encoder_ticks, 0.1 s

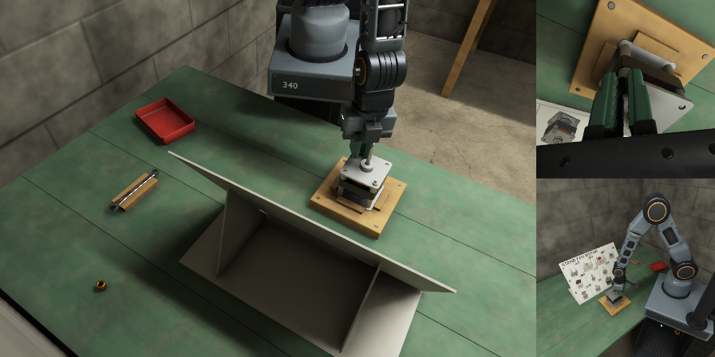R joints -22 25 134 0 21 8, 358 118 912, 0 0 -100, -23 97 0, 9. Torso joints 569. Base. Camera 967 16 1465, -66 -10 -74, -16 99 1
1802,2333,3571,2052,2285,2135,9,569,0,0,2048

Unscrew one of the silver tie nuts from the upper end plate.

1801,2333,3572,2044,2284,1831,0,569,0,0,2048
